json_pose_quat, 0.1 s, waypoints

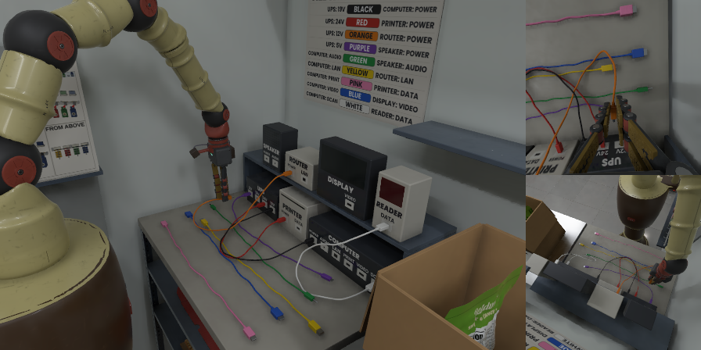R 602 292 88, 5 -2 -100, 12 99 -1, 11. Base. Camera 85 -756 660, 50 77 -40, 84 -54 0
{"arm": {"position": [0.602, 0.292, 0.088], "rotation": [0.026, 0.061, 0.998, -0.006], "gripper": 0.011}, "base": [0.000, 0.000, 0.000]}

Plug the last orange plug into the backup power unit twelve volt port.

{"arm": {"position": [0.646, 0.293, 0.070], "rotation": [0.034, 0.054, 0.998, -0.004], "gripper": 0.000}}
